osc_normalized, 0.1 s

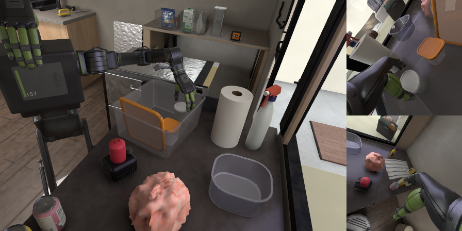R 359 36 444, 0 0 -100, 100 0 0, 96, tips 15 -12 123, 21 106 124, 4 106 125, -13 107 122, -28 104 102. L 262 553 120, 0 5 -100, -98 -19 0, 83, tips 15 2 125, 24 -95 126, 6 -96 125, -10 -40 66, -21 -40 60. Camera 999 99 676, -71 39 -59, 44 90 7

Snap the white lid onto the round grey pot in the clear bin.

[0.000, 0.000, 0.000, 0.000, 0.000, 0.000, -1.00, 0.000, 0.000, 0.000, 0.000, 0.000, 0.000, 0.000, 0.000, 0.000, 0.000, 0.000, 0.000, 0.000, 0.000, 0.000, 0.000, 0.000, 0.000, 0.000, 0.000, 0.000, -0.72, 0.000, 0.000, 0.000, 0.000, 0.000, 0.000, 0.000, 0.000, 0.000, 0.000, 0.000, 0.000, 0.000, 0.000, 0.000]
